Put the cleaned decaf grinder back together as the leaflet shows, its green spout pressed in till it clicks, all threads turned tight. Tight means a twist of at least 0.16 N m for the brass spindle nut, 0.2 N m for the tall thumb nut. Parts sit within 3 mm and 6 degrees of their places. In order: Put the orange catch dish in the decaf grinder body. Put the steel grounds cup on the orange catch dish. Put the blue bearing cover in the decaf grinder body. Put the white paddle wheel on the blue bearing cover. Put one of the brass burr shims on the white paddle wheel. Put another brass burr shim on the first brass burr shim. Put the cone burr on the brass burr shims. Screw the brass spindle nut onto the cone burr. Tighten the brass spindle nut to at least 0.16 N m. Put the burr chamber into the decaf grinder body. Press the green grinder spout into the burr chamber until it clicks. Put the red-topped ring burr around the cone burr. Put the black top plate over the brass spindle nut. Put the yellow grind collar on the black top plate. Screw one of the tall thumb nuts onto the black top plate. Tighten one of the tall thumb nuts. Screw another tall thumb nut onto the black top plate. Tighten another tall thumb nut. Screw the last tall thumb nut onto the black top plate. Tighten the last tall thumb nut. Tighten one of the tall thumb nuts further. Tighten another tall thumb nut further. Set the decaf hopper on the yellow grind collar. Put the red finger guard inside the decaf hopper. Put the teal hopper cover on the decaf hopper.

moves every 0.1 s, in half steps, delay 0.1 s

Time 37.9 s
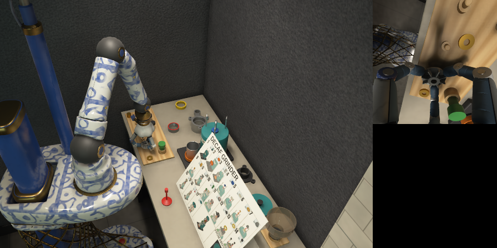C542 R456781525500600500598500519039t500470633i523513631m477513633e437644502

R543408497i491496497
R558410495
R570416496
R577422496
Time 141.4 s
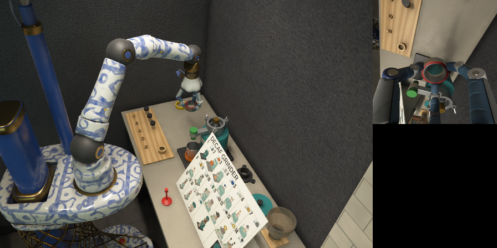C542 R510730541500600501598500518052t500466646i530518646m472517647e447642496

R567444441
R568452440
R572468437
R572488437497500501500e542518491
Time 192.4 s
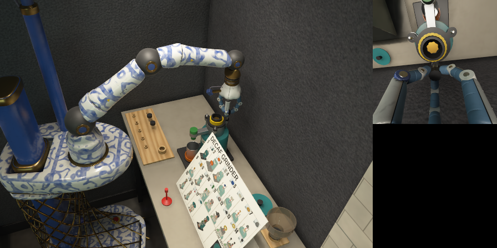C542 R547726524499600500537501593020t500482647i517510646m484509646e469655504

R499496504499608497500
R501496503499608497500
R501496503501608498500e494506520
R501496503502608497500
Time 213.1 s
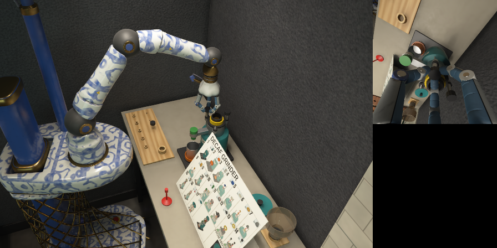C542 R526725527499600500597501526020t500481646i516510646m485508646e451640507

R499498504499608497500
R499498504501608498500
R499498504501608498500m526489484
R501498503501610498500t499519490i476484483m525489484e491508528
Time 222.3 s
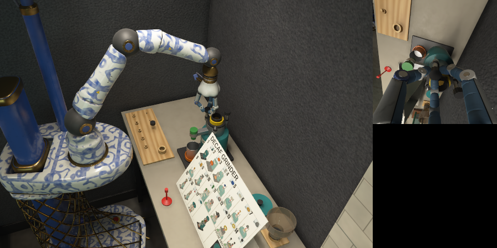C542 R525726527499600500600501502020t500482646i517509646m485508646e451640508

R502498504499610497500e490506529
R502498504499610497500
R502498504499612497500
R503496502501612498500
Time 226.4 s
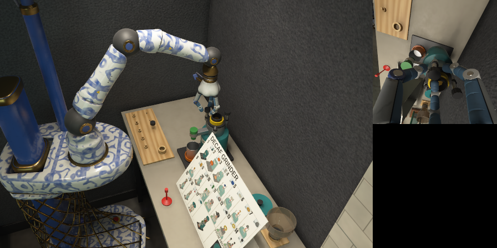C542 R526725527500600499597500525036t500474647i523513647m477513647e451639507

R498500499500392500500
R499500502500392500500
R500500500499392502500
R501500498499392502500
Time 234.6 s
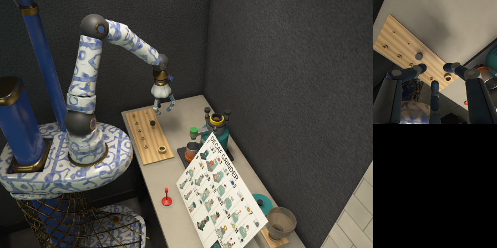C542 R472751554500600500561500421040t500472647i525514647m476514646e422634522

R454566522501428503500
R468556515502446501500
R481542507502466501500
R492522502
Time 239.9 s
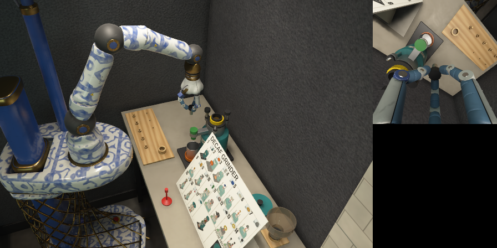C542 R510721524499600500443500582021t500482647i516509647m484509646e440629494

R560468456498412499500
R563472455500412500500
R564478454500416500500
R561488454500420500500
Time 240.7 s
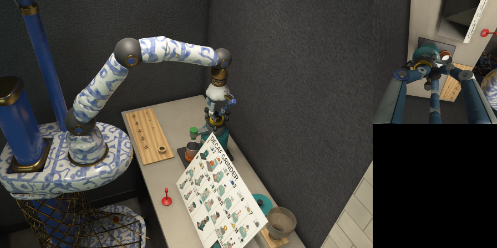C542 R533716508500600500401500490021t500482647i516509647m484509646e456637487

R501522498
Rt500509496i489492494m511495495
R499500502500500500500
hold
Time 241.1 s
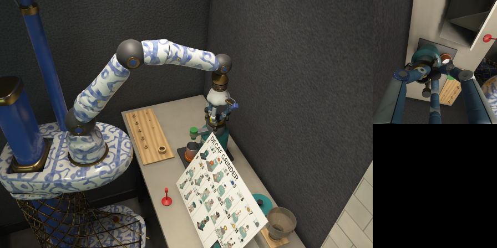C542 R534720507500600500401500486021t500481647i516509647m484510646e457638487

hold
R500504500
R499508502
R499510502
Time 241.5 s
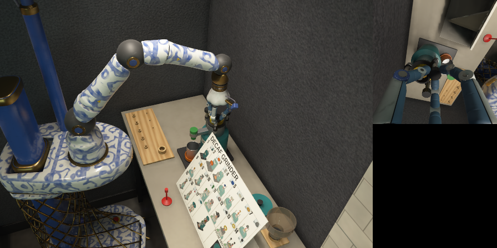C542 R534721507500600500401500486022t500481647i516509647m484510646e458638487

R499510502
R500512500
R500512500
R500512500
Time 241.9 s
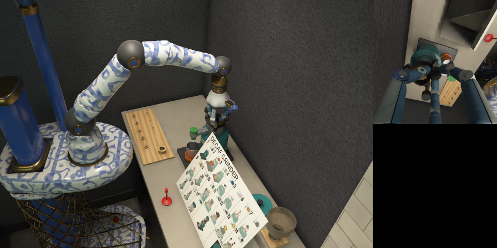C542 R534723507500600500401500486022t500481647i517509647m484510646e458639487

R500510500
R500506500
Rt500510495i486492493m510493494
Rt500511494i485491492m512492493
Rt500513494i483490491m513491492
R499502502500502500500t500515493i480488489m516489491
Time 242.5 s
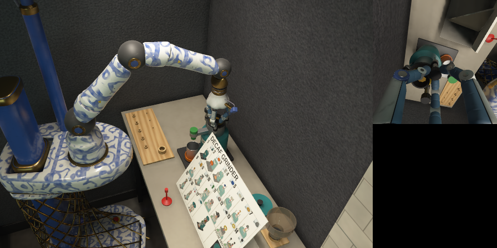C542 R533725507500600500401500486021t500482646i517509647m484510646e458639487

R499502502500514500500t500520489i474485483m523485485
R501500503500532500500t500521489i473485482
R501500503501562498500
R499500502501590498500m523485485
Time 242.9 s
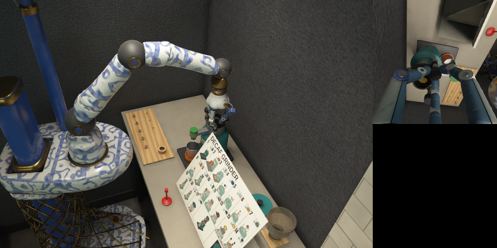C542 R533725507500600500400500502020t500482646i517509647m485510645e458639487

R499500502501606498500
R501500503500612500500
R501500503500612500500
R501500503501612498500
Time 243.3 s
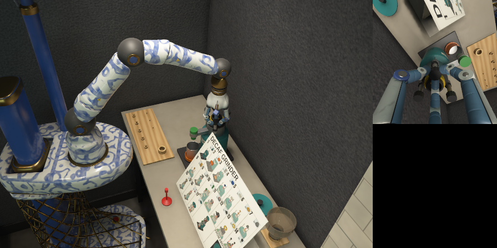C542 R533725507500600500429500570020t500482646i517508647m485510645e458639491

R499500502501610498500
R499500502501610498500
R501500503500610500500e496504528
R501500503500612500500
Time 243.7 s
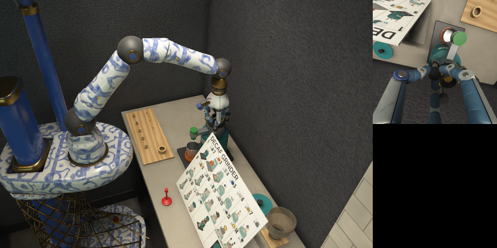C542 R533725507500600500501500600020t500482646i516508646m485509645e457639495

R501500503501612498500
R499498502499612497500
R501498503499610497500i473487483
R501498503501610498500
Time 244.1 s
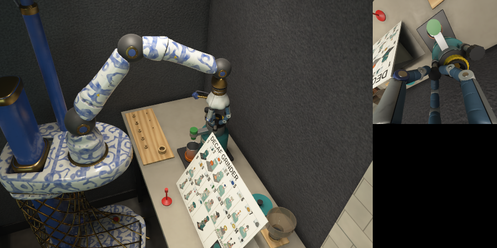C542 R533725507500600500573500569020t500482646i516509646m484509646e456640500

R499498502501610498500
R501498503501612498500e497510529
R501498503501610498500
R499498502501610498500
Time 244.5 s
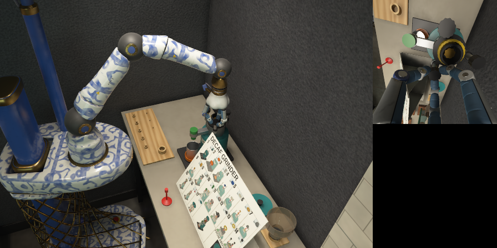C542 R533725507500600500600500495020t500482646i515509646m483509646e455641505

R499498502501610498500
R499498502501610498500i475485483m525485483
R499498502499610497500
R499498502498608499500
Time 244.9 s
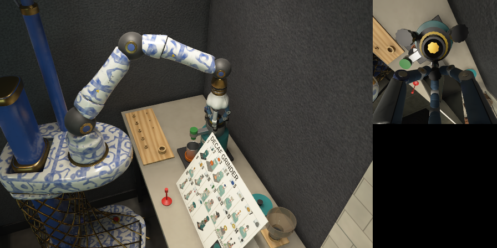C542 R533725507500600501566501425020t500482646i515510646m484509646e455643509

R499496502500610500500e499516531
R499496502501610498500
R499496502499610497500
R499496502499608497500
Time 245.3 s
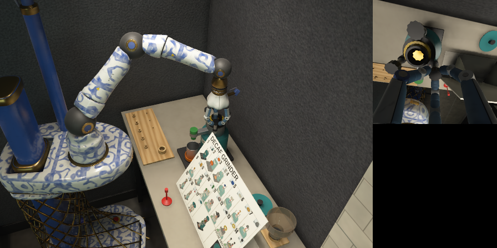C542 R534725507500600500492500400020t500483646i516510647m484510646e455646515

R499496502501610498500
R499496502501610498500
R499496502499610497500e497522529
R498496503499610497500
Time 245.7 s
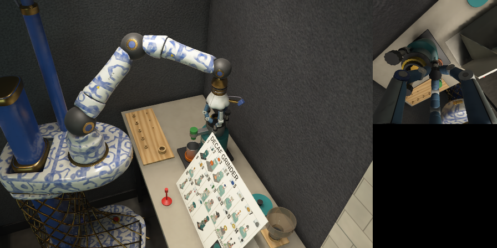C542 R534726507500600500423500436020t500483646i516509647m484510646e455649520

R498496503501610498500
R498496503501604498500
R499496502500570500500
R498496503500528500500i472487483m523484484
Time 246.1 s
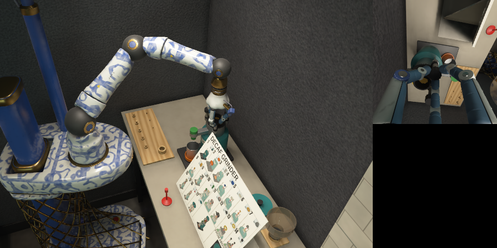C542 R534726507500600500400500507020t500482646i517509647m485510646e455654525

hold
hold
R499498502500500500500
hold
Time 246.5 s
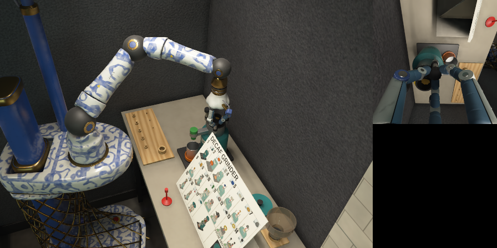C542 R534726507500600500401500513020t500482646i517509647m485510646e455655526

hold
R499498502
R500500500500500500500
hold
hold
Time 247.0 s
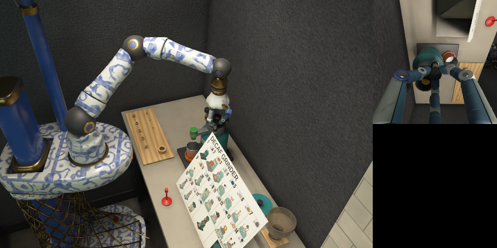C542 R534726507500600500401500514020t500482646i516509647m485510646e455655526

hold
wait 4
R499498502500494500500t500518491i476488486m520486487
R498496503500484500500t500508496i489495495m509494495
R498496503500474500500t500499500i501500500m500501500
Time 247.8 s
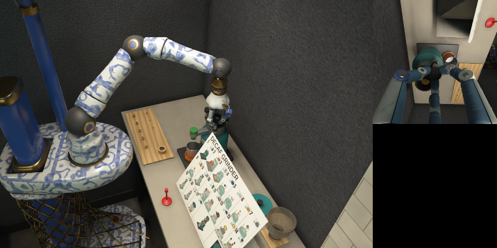C542 R534726507500600500401500510020t500482646i516509647m484509646e455655526

R498496503500460500500t500499500m499501500
R499496502500434500500t500499500i501501500m499501500
R500498500499408502500t500499500i501501500m498501500
R501498498499396502500t500496499i503501499m496502500
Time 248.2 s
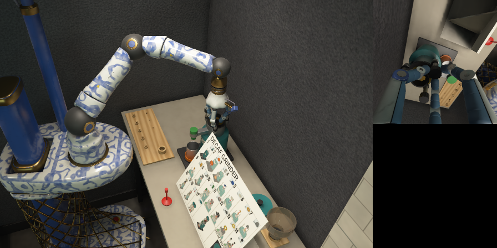C542 R533725508501600500404501472025t500479647i519512648m483510646e454652524

R501500498501392503500t500494500i505502499m496502501
R500500500501392503500t500495500m496502501e500484478
R500500500499392502500t500498500i502501499
R500500500500392500500m498501500
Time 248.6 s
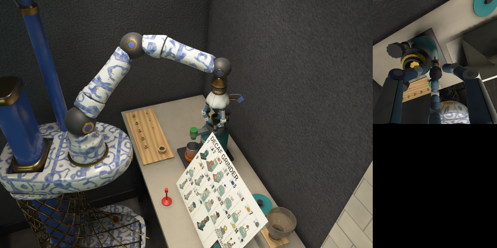C542 R534725508500600500452500412035t500474647i523513647m479512647e454648518

R498500499501392503500i499500500
R499498497501394503500
R501498498499394502500
R500500500500392500500e502490479
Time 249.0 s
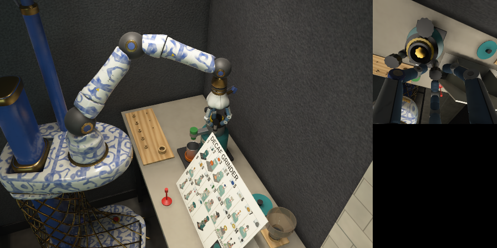C542 R533725508500600500528500404036t500474646i523513646m478513647e455645513

R500500500502392501500
R500500500501392503500
R500500500499392502500
R500500500499392502500
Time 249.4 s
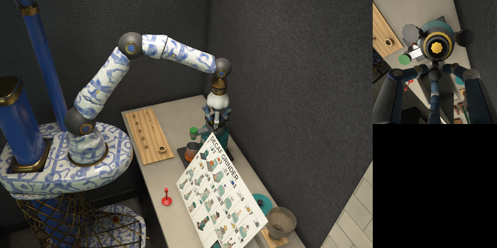C542 R533725507500600500588500452036t500474646i522513647m478513647e455643508

R500500500499394502500
R501500498501392503500
R500498500501392503500e502496482
R500498500500392500500
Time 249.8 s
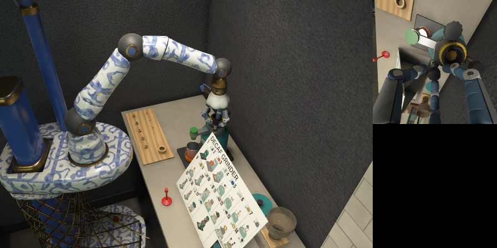C542 R534725507499600500596501529036t500474646i522513647m478513647e456641503

R499500502500392500500
R499500497499394502500
R501500498499394502500
R500500500499392502500
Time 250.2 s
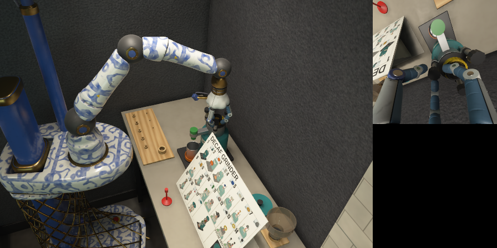C542 R533725507500600500548500588036t500474646i522513647m478513647e456640499

R500500500499392502500
R500500500501392503500
R500500500501392503500e503498485
R500500500500394500500
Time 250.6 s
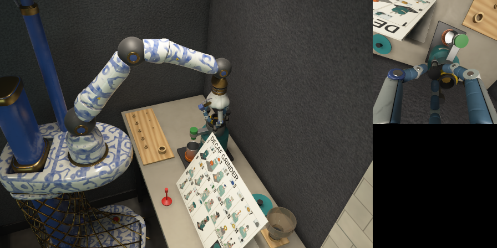C542 R534725508500600500471500596036t500474646i522513647m478513647e457640494

R500500500500394500500
R498500499500392500500
R498500499499392502500
R500498500499392502500
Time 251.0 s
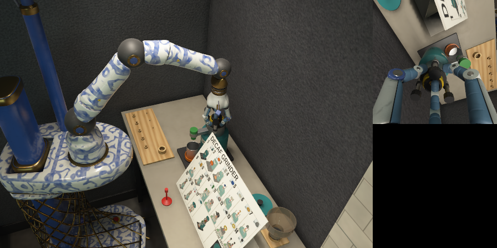C542 R533725507501600500412501547036t500474646i522513647m478513647e458639490

R500500500500400500500
R500500500502436501500
hold
hold
